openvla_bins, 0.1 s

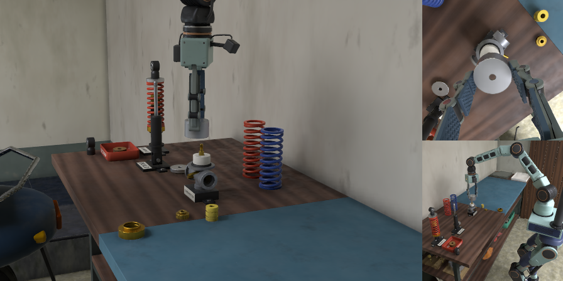R -32 -49 1282, -1 97 24, -13 24 -96, 54. Base. Camera 441, 1 -97 -24

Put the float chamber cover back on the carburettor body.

130 129 128 128 128 128 90 128 128 128
